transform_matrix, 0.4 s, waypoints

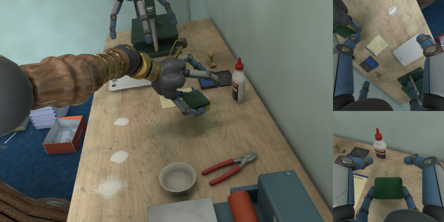R 862 78 974, 75 23 -62, -21 -81 -55, 122, tips 0 -70 179, 70 0 179, 0 71 179, -71 0 179. L 706 290 1125, 3 -3 -100, -99 -12 -2, 195, tips 0 110 179, 110 0 179, 0 -110 179, -110 0 179. Camera 747 -659 1480, -1 79 -61, 99 -9 -12
right matrix: 0.629 -0.206 0.750 0.862 -0.538 -0.811 0.229 0.078 0.561 -0.548 -0.621 0.974; gripper: 0.122; thumb: 0.000 -0.070 0.179; index: 0.070 0.000 0.179; middle: 0.000 0.071 0.179; ring: -0.071 0.000 0.179
left matrix: 0.117 -0.993 0.027 0.706 -0.993 -0.118 -0.025 0.290 0.028 -0.024 -0.999 1.125; gripper: 0.195; thumb: 0.000 0.110 0.179; index: 0.110 0.000 0.179; middle: 0.000 -0.110 0.179; ring: -0.110 0.000 0.179

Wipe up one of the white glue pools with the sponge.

right matrix: 0.693 -0.162 0.703 0.771 -0.483 -0.828 0.285 0.122 0.536 -0.537 -0.652 0.972; gripper: 0.118; middle: -0.002 0.067 0.178; ring: -0.067 0.003 0.179
left matrix: 0.117 -0.993 0.029 0.706 -0.993 -0.118 -0.024 0.290 0.027 -0.026 -0.999 1.125
